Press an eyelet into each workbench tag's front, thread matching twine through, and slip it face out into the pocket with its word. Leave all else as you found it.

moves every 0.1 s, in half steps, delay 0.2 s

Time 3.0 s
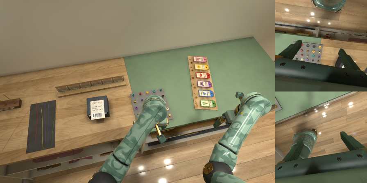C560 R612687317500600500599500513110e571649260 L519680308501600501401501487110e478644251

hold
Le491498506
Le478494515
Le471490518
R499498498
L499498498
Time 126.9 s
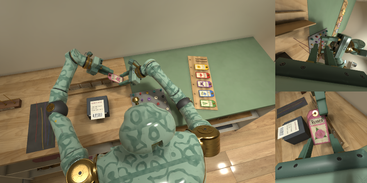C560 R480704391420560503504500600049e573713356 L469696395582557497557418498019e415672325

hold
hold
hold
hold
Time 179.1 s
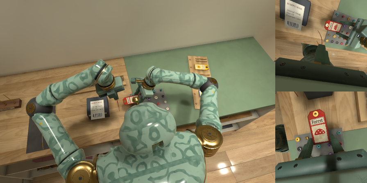C560 R505714365461591489473500596049e597679366 L480675344517599504595483527000e409650319

hold
hold
hold
hold
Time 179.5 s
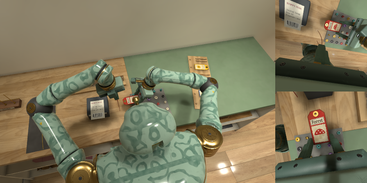C560 R505714365461591489473500596049e597679366 L480675344517598504595483527000e409650319

hold
hold
hold
hold
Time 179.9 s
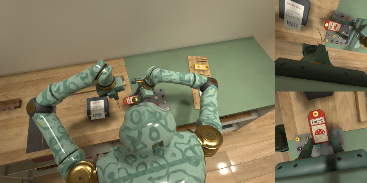C560 R505714365461591489473500596049e597679366 L480675344517598504595483527000e409650319

hold
hold
hold
hold
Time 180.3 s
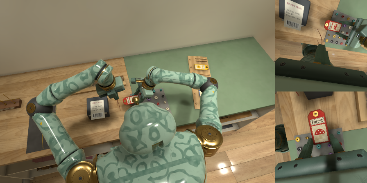C560 R505714365461591489473500596049e597679366 L480675344517598504595483527000e409650319

hold
hold
hold
R488498481
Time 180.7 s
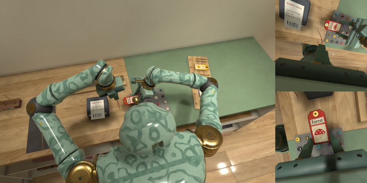C560 R505714365461591489473500596049e597679366 L480675344517598504595483527000e409650319

R474498463
R466498453
R467496455
R476496467
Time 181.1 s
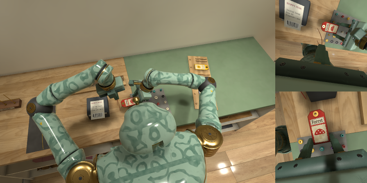C560 R502714360461592489473500596049e594679367 L480675344517598504595483527000e409650319

R486498480
R494498491
hold
hold
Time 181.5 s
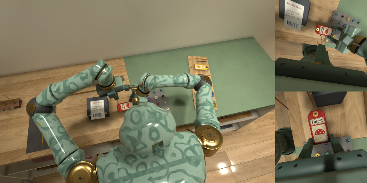C560 R497713354461592489473500596049e588678368 L480675344517598504595483527000e409650319

hold
hold
hold
R502500499
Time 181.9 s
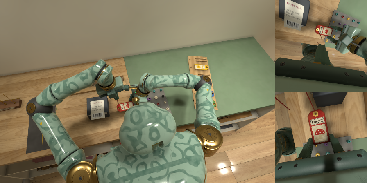C560 R497713354461591489473500596049e588678368 L480675344517598504595483527000e409650319

hold
hold
R500498500
hold
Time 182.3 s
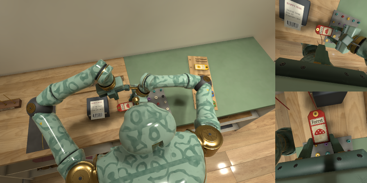C560 R497713354461591489473500596049e589678368 L480675344517598504595483527000e409650319

hold
hold
hold
hold
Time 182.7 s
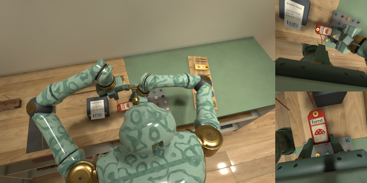C560 R497713355461591489473500596049e589678368 L480675344517598504595483527000e409650319

hold
hold
hold
hold
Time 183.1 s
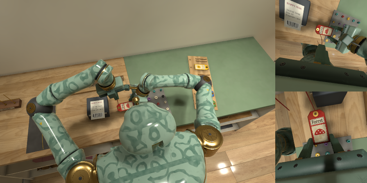C560 R497713355461591489473500596049e589678368 L480675344517598504595483527000e409650319

hold
hold
hold
hold
hold
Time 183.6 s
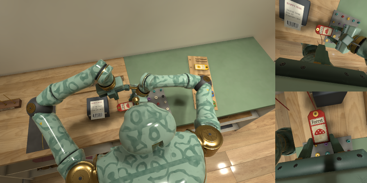C560 R497713355461591489473500596049e589678368 L480675344517598504595483527000e409650319

hold
hold
hold
hold
hold
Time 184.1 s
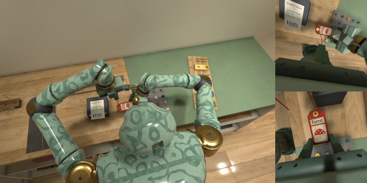C560 R497713355461591489473500596049e589678368 L480675344517598504595483527000e409650319

hold
hold
hold
hold
hold
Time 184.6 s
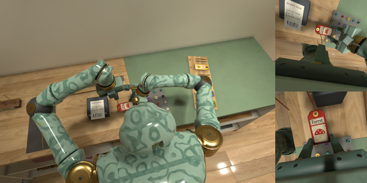C560 R497713355461591489473500596049e589678368 L480675344517598504595483527000e409650319

hold
hold
hold
hold
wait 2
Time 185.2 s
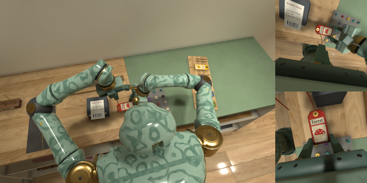C560 R497713355461591489473500596049e589678368 L480675344517598504595483527000e409650319

hold
hold
hold
hold
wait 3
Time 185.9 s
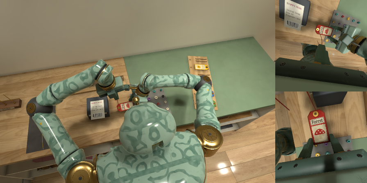C560 R497713355461591489473500596049e589678368 L480675344517598504595483527000e409650319

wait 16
R497496499
R496494500
R498492501
R498492501
R498488501
R496482501
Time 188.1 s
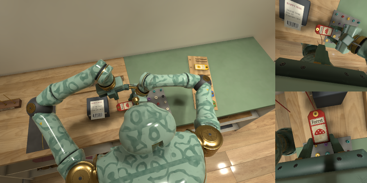C560 R496712355461591489473500596049e588677368 L480675344517598504595483527000e409650319

R496478501
R496476501
R496476501
R496478501 L499500498
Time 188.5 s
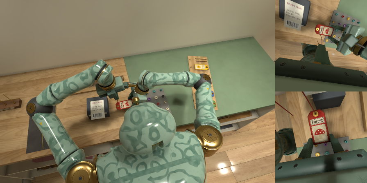C560 R496708355461591489473500596049e587674369 L480675344517598504595483527000e409650319

R496484501 L499508498503500497500
R498488501 L500518500503500492500
L500532500503500486500
R500498500501498502500 L500544500505500481500
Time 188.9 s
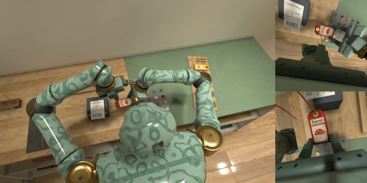C560 R495705356461591489473500596049e586672369 L480676344518598506594481527000e408651318

R499504498499498507500 L498556501506500478500
R497508499496500517500e521542494 L499560503506500478500
R497516499491502527500 L500556504504500483500
R497522499489500537500 L500550504503500490500
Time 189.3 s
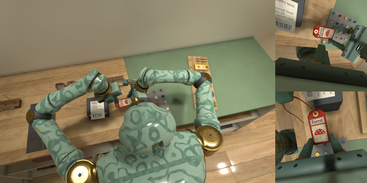C560 R495705356456589488472500596049e588676369 L480688345534594509590465526000e401667314

R496520495490500539500 L500536504
R496518495492500533500 L501524502
R495510498495500519500 L498512501
R497504499
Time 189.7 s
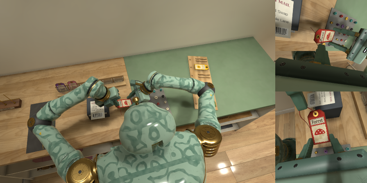C560 R494709356436574482473500596049e598691363 L480696346538592510588461525000e399675311

hold
hold
hold
hold
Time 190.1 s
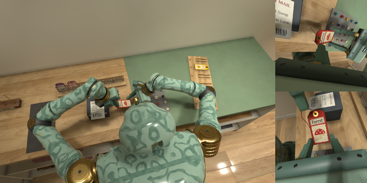C560 R493710356433572481472500596049e599693362 L480697346538592510588461525000e399675311

hold
hold
hold
hold
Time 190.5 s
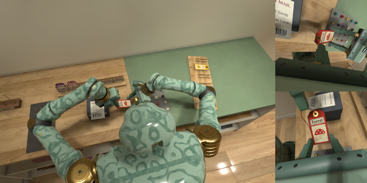C560 R494710356433572481472500596049e599693362 L480697346538592510589461525000e399675311

hold
L502498499500500500526
hold
hold
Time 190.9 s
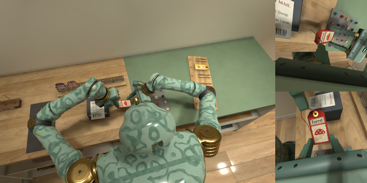C560 R493710356433572481472500596049e599693362 L480697346538592510589461525010e399675311

L499500498
hold
hold
L497494499
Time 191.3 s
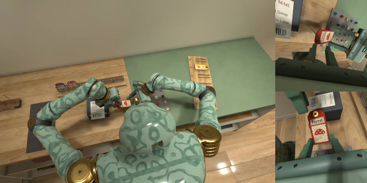C560 R493710356433572481472500596049e599693362 L480697346538592510589461525026e399675311

R500502500500500504500 L490476497502500499500
R497502499497500508500 L482462499503500492497
R497502497496500512500 L479476506506500478500
R495502498496500517500 L481500516510500466500
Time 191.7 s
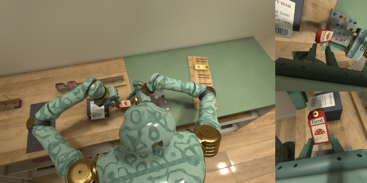C560 R493710356431570480472500596049e599694361 L478693346540591511588459525023e397673310

R493498499495500519500 L480512521512500461500
R495494498493500520500 L483508522513500458500
R497488497495500519500 L483506522511498459500
R497486497496500517500 L484504519510498461497
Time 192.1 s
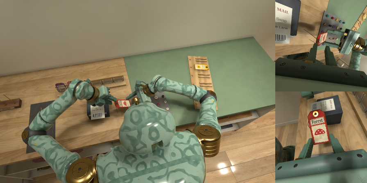C560 R492710355423560478472500596049e602700357 L474693350562576518573435520023e392686298

R497486497496500512500 L487498516509500468500
R497486499497500508500 L494496511508500477500
R499488498 L510502509
R499492498 L525510507
